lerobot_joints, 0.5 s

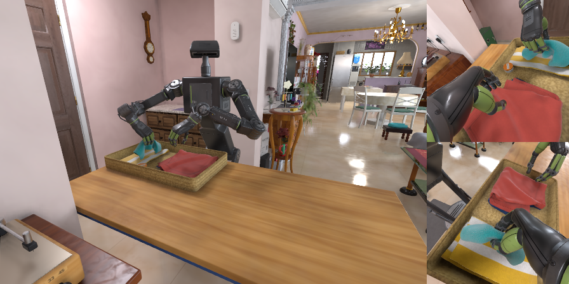R joints 52 45 -53 94 97 -97 -39, 385 -201 917, -37 -21 -91, -3 98 -21, 17, tips 15 28 124, 21 59 125, 4 61 126, -12 55 122, -28 56 109. L joints 41 37 -44 120 56 -71 27, 429 51 955, -9 -25 -96, -79 61 -8, 37, tips 15 -21 124, 21 -73 125, 4 -73 125, -12 -74 122, -28 -75 109. Torso joints 446. Base. Camera 1284 704 1295, -84 -44 -31, -46 89 -1
{"right_j1.pos": 52.3, "right_j2.pos": 44.7, "right_j3.pos": -52.6, "right_j4.pos": 94.3, "right_j5.pos": 96.7, "right_j6.pos": -97.2, "right_j7.pos": -38.8, "right_grip.pos": 18, "right_thumb_x.pos": 14.7, "right_thumb_y.pos": 27.9, "right_thumb_z.pos": 124.4, "right_index_x.pos": 20.6, "right_index_y.pos": 59.4, "right_index_z.pos": 125.4, "right_middle_x.pos": 4.2, "right_middle_y.pos": 61.1, "right_middle_z.pos": 125.6, "right_ring_x.pos": -12.3, "right_ring_y.pos": 54.5, "right_ring_z.pos": 121.9, "right_little_x.pos": -27.8, "right_little_y.pos": 56.2, "right_little_z.pos": 109.4, "left_j1.pos": 40.8, "left_j2.pos": 37.2, "left_j3.pos": -44.4, "left_j4.pos": 119.6, "left_j5.pos": 56.2, "left_j6.pos": -71.2, "left_j7.pos": 26.6, "left_grip.pos": 38, "left_thumb_x.pos": 14.6, "left_thumb_y.pos": -21.0, "left_thumb_z.pos": 124.0, "left_index_x.pos": 20.9, "left_index_y.pos": -72.8, "left_index_z.pos": 125.1, "left_middle_x.pos": 3.9, "left_middle_y.pos": -72.9, "left_middle_z.pos": 124.9, "left_ring_x.pos": -12.3, "left_ring_y.pos": -73.5, "left_ring_z.pos": 121.8, "left_little_x.pos": -27.6, "left_little_y.pos": -75.1, "left_little_z.pos": 109.3, "t1.pos": 446.2, "forward.pos": 0.0, "left.pos": 0.0, "turn_left.pos": 0.0}

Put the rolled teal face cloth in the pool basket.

{"right_j1.pos": 52.1, "right_j2.pos": 41.2, "right_j3.pos": -53.5, "right_j4.pos": 94.6, "right_j5.pos": 95.2, "right_j6.pos": -95.6, "right_j7.pos": -36.3, "right_grip.pos": 14, "right_thumb_x.pos": 14.7, "right_thumb_y.pos": 30.7, "right_thumb_z.pos": 123.9, "right_index_x.pos": 21.0, "right_index_y.pos": 58.3, "right_index_z.pos": 125.3, "right_middle_x.pos": 4.2, "right_middle_y.pos": 61.7, "right_middle_z.pos": 125.4, "right_ring_x.pos": -12.3, "right_ring_y.pos": 54.9, "right_ring_z.pos": 121.8, "right_little_x.pos": -27.7, "right_little_y.pos": 56.6, "right_little_z.pos": 109.4, "left_j1.pos": 40.8, "left_j2.pos": 37.2, "left_j3.pos": -44.4, "left_j4.pos": 119.6, "left_j5.pos": 56.2, "left_j6.pos": -71.2, "left_j7.pos": 26.6, "left_grip.pos": 38, "left_thumb_x.pos": 14.7, "left_thumb_y.pos": -21.0, "left_thumb_z.pos": 124.0, "left_index_x.pos": 20.9, "left_index_y.pos": -73.2, "left_index_z.pos": 125.1, "left_middle_x.pos": 3.9, "left_middle_y.pos": -72.9, "left_middle_z.pos": 124.9, "left_ring_x.pos": -12.3, "left_ring_y.pos": -73.6, "left_ring_z.pos": 121.7, "left_little_x.pos": -27.5, "left_little_y.pos": -75.3, "left_little_z.pos": 109.3, "t1.pos": 446.2, "forward.pos": 0.0, "left.pos": -0.1, "turn_left.pos": 0.0}
